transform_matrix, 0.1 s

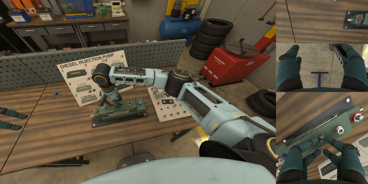R 439 61 126, 0 0 -100, 50 86 0, 17, tips 19 -17 130, 19 17 131, -19 10 129, -19 -10 129. L 316 398 306, 0 0 -100, 0 -100 0, 112, tips 19 66 131, 19 -66 131, -19 -66 131, -19 66 131. Base. Head -13 52. Camera 127 -14 594, 60 -14 -78, -22 -98 0
right matrix: -0.864 0.504 0.000 0.439 0.504 0.864 -0.004 0.061 -0.002 -0.003 -1.000 0.126; gripper: 0.017; thumb: 0.019 -0.017 0.130; index: 0.019 0.017 0.131; middle: -0.019 0.010 0.129; ring: -0.019 -0.010 0.129
left matrix: 1.000 0.000 -0.002 0.316 0.000 -1.000 0.000 0.398 -0.002 0.000 -1.000 0.306; gripper: 0.112; thumb: 0.019 0.066 0.131; index: 0.019 -0.066 0.131; middle: -0.019 -0.066 0.131; ring: -0.019 0.066 0.131
base: 0.000 0.000 0.000
head: -0.221 0.900

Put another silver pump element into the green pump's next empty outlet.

right matrix: -0.863 0.504 0.000 0.440 0.504 0.863 -0.004 0.060 -0.002 -0.003 -1.000 0.133; gripper: 0.025; thumb: 0.019 -0.020 0.130; index: 0.019 0.021 0.131; middle: -0.019 0.019 0.131; ring: -0.019 -0.019 0.131
left matrix: 1.000 0.000 -0.003 0.316 0.000 -1.000 0.002 0.398 -0.003 -0.002 -1.000 0.306
